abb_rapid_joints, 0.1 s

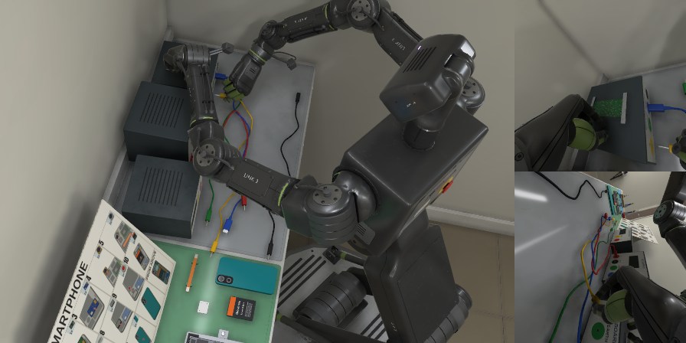R joints 94 12 -145 57 21 47 18, 583 -30 43, 47 38 -80, -60 80 3, 1, tips 15 35 125, 17 58 125, 7 45 64, -10 43 56, -22 42 51. L joints 66 8 -54 53 40 -59 19, 686 44 97, 5 -3 -100, -95 31 -6, 0, tips 15 -37 125, 16 -56 125, 7 -44 74, -10 -40 66, -21 -39 60. Torso joints 416. Base. Camera -184 754 1345, 33 -43 -84, -70 -71 8
T_ROB_R: MoveAbsJ [94.2,12.5,-144.6,57.3,20.7,46.8,18.0], vmax, fine, tool0;
T_ROB_R: g_MoveTo 1.0;
T_ROB_R: Set_thumb [14.6,35.3,124.5];
T_ROB_R: Set_index [16.5,57.8,125.4];
T_ROB_R: Set_middle [6.6,44.8,63.8];
T_ROB_R: Set_ring [-10.3,43.0,56.5];
T_ROB_R: Set_little [-22.0,41.8,51.2];
T_ROB_L: MoveAbsJ [65.9,7.9,-54.2,52.7,39.9,-59.5,19.0], vmax, fine, tool0;
T_ROB_L: g_MoveTo 0.0;
T_ROB_L: Set_thumb [15.1,-37.2,124.5];
T_ROB_L: Set_index [16.3,-56.1,125.0];
T_ROB_L: Set_middle [6.6,-43.9,73.8];
T_ROB_L: Set_ring [-9.6,-39.9,65.7];
T_ROB_L: Set_little [-21.3,-39.4,59.5];
Set_torso [415.7];
Set_base [0.0,0.0,0.0];

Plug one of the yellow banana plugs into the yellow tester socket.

T_ROB_R: MoveAbsJ [93.3,12.3,-142.5,55.4,17.6,47.7,20.1], vmax, fine, tool0;
T_ROB_R: g_MoveTo 0.0;
T_ROB_R: Set_thumb [15.5,43.8,121.7];
T_ROB_R: Set_index [17.6,49.3,122.9];
T_ROB_R: Set_middle [6.6,44.8,63.9];
T_ROB_R: Set_ring [-10.7,42.5,56.2];
T_ROB_R: Set_little [-21.5,41.5,51.8];
T_ROB_L: MoveAbsJ [64.8,7.4,-54.8,51.3,39.3,-57.8,19.1], vmax, fine, tool0;
T_ROB_L: Set_thumb [20.2,-39.8,124.6];
T_ROB_L: Set_index [16.5,-56.8,125.8];
T_ROB_L: Set_middle [6.6,-44.0,73.7];
T_ROB_L: Set_ring [-9.6,-39.8,65.7];
T_ROB_L: Set_little [-21.1,-39.4,59.0];
Set_torso [412.6];
Set_base [0.2,0.0,0.0];
